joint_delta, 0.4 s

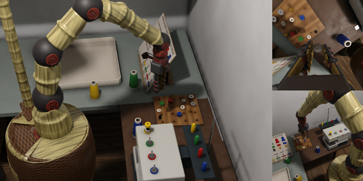R joints 0 9 31 95 1 45 57, 566 3 230, 0 1 -100, -84 -54 0, 27. Torso joints 253. Base. Camera -168 -1185 1521, 33 65 -69, 89 -46 0

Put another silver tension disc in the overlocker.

R597416499571499516404497 B500500500
